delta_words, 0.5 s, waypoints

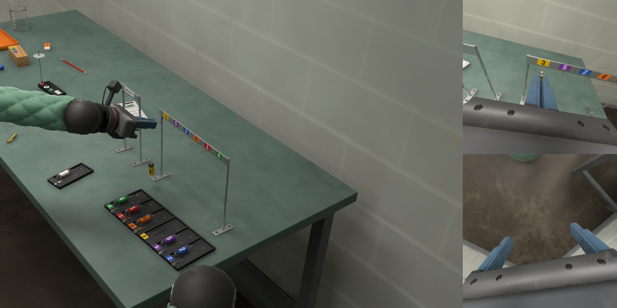R 3 785 545, 0 100 0, 1 0 100, 110. L -161 784 1352, 72 38 59, 63 0 -77, 3. Camera 998, 4 54 84, 100 -7 0

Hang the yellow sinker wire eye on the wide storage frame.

R right 0 tipaway 0 L right 11 down 12 away 9 tipaway 0 open 2
